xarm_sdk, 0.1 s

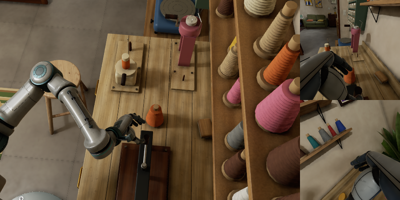R 483 -89 438, 60 70 -38, 76 -65 0, 93, tips 15 -10 122, 21 103 119, 4 105 123, -13 105 119, -28 101 98. L 551 427 310, 60 23 -76, 36 -93 0, 59, tips 15 -8 122, 21 -82 123, 4 -83 123, -13 -80 120, -28 -81 107. Camera 698 -40 1377, -13 49 -86, 95 32 4
right.set_servo_cartesian([482.9, -88.7, 438.5, 179.4, -67.9, 50.1])
right.set_gripper_position(850)
right.move_thumb(14.8, -9.7, 122.0)
right.move_index(21.3, 103.4, 119.1)
right.move_middle(3.9, 105.1, 122.9)
right.move_ring(-12.6, 105.4, 119.5)
right.move_little(-28.4, 101.5, 98.4)
left.set_servo_cartesian([550.7, 427.2, 310.1, -179.7, -40.2, 20.7])
left.set_gripper_position(540)
left.move_thumb(14.8, -8.3, 121.9)
left.move_index(21.2, -82.4, 122.9)
left.move_middle(4.4, -82.7, 123.2)
left.move_ring(-12.6, -79.8, 120.3)
left.move_little(-28.2, -80.9, 106.6)

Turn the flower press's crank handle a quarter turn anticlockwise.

right.set_servo_cartesian([482.0, -88.4, 439.0, 179.3, -67.9, 50.2])
left.set_servo_cartesian([512.7, 429.8, 336.2, -179.9, -40.1, 15.2])
left.set_gripper_position(850)
left.move_thumb(14.8, 10.5, 121.7)
left.move_index(21.2, -103.7, 119.1)
left.move_middle(4.4, -103.8, 123.3)
left.move_ring(-12.6, -105.3, 119.3)
left.move_little(-28.5, -100.0, 99.4)
